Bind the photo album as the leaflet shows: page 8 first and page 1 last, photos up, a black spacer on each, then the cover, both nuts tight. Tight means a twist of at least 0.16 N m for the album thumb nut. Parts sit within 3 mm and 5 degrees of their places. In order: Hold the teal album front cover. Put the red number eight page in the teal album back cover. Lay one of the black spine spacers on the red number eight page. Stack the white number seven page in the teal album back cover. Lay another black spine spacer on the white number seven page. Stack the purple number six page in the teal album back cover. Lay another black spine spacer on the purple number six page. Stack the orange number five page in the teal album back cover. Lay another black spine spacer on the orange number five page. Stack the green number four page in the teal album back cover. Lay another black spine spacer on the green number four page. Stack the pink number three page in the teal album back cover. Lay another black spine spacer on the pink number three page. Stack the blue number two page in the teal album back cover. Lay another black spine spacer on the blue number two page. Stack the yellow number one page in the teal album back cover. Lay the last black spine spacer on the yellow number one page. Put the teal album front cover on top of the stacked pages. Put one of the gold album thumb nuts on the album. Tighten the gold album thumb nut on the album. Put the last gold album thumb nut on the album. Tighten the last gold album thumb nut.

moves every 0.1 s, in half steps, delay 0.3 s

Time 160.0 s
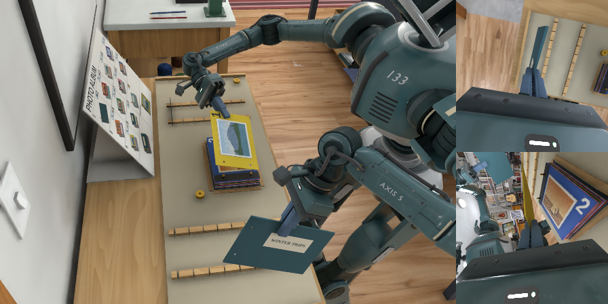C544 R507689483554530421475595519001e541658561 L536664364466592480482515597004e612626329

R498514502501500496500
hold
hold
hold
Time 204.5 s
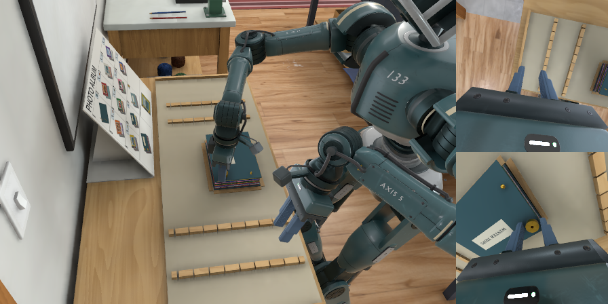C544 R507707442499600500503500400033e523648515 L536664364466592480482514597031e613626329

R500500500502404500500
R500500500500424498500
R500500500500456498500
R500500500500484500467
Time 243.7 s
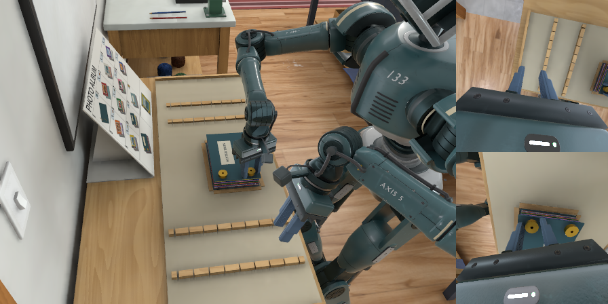C544 R526708445499600500427500431033e523649519 L536664364466592480482514597031e613626329

R500500498502390498500
R500500500500388500500
R500500502500388500500
R500500502502388500500
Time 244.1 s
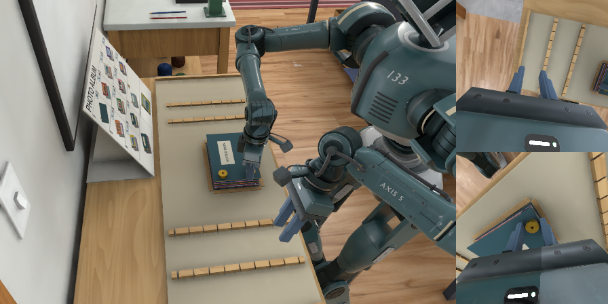C544 R526708445499600501504501400033e522646519 L536664364466592480482514597031e613626329

R500500500502392498500
R500500498502402498500
R498500500500424500500
R500500500500454500500
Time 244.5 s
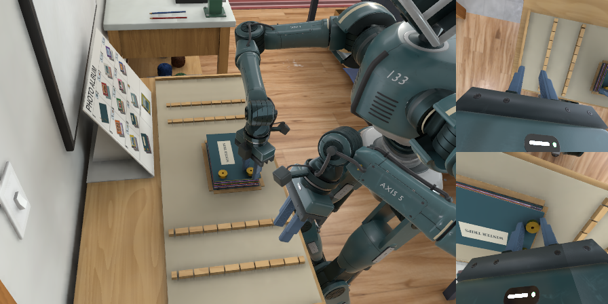C544 R526708445500600500578501438033e522643519 L536664364466592480482514597031e613626329

R500500500500484500467
R500500500
hold
hold
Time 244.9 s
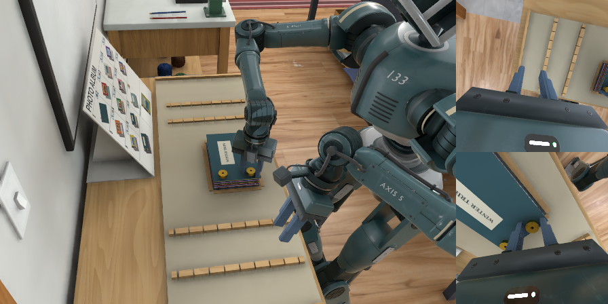C544 R526708445500600500596500471031e522642518 L536664364466592480482514597031e613626329

hold
hold
R500500502500524500500
R500500502500552500500
R500500500500580500500
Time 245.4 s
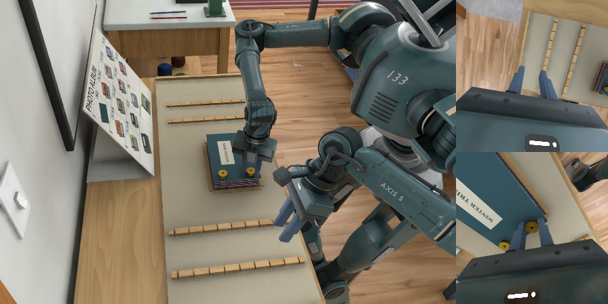C544 R526708445500600500596500470024e522642519 L536664364466592480482514597031e613626329

R500500500500602500500
R500500500500610502500
R500500500498612502500
R500500500498614500500
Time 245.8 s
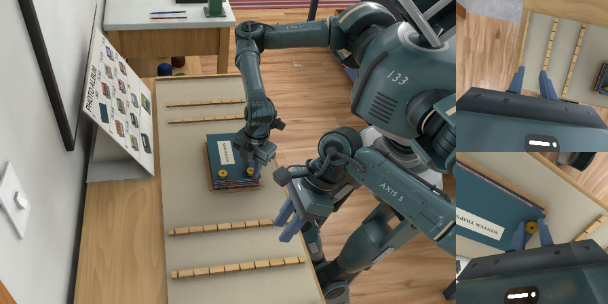C544 R526708445500600500564500423024e522644519 L536664364466592480482514597031e613626329

R500500500498612500500
R500500500498612502500
R500500500498612502500
R500500500498614500500
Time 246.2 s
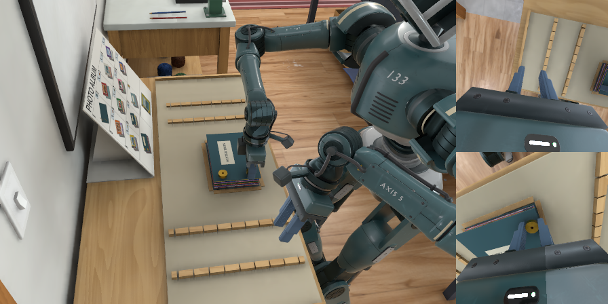C544 R526708445500600500484500401024e522647519 L536664364466592480482514597031e613626329

R500500500498612500500
R500500500498614502500
R500500500498612502500
R500500500498612502500
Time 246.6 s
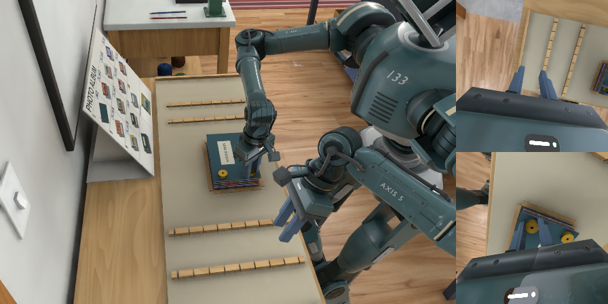C544 R526708445500600501415500448024e523650519 L536664364466592480482514597031e613626329

R500500500500612502500
R500500500500614500500
R500500500500610500500
R500500500500612502500
